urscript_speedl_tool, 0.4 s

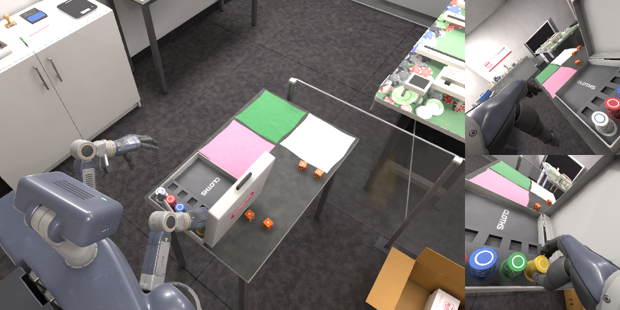R -139 1213 595, 3 99 10, 87 -8 48, 32, tips 16 22 124, 24 68 125, 6 69 125, -10 43 56, -22 41 51. L -357 1083 811, 29 94 19, -78 34 -52, 96, tips 15 12 123, 21 -106 124, 4 -106 125, -13 -107 122, -28 -104 102. Base. Camera 1284, -2 80 60, 100 2 0

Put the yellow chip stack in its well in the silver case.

speedl(in_tool([0.000, -0.004, 0.014, 0.00, 0.00, 0.00]), a=5) # right
rq_move(210) # right
set_thumb([0.000, 0.000, 0.000]) # right
set_index([0.000, 0.000, 0.000]) # right
set_middle([0.000, 0.000, 0.000]) # right
set_ring([0.000, 0.000, 0.000]) # right
set_little([0.000, 0.000, 0.000]) # right
speedl(in_tool([0.000, 0.000, 0.000, 0.00, 0.00, 0.00]), a=5) # left
rq_move(0) # left
set_thumb([0.000, 0.000, 0.000]) # left
set_index([0.000, 0.000, 0.000]) # left
set_middle([0.000, 0.000, 0.000]) # left
set_ring([0.000, 0.000, 0.000]) # left
set_little([0.000, 0.000, 0.000]) # left
set_base([0.000, 0.000, 0.000])
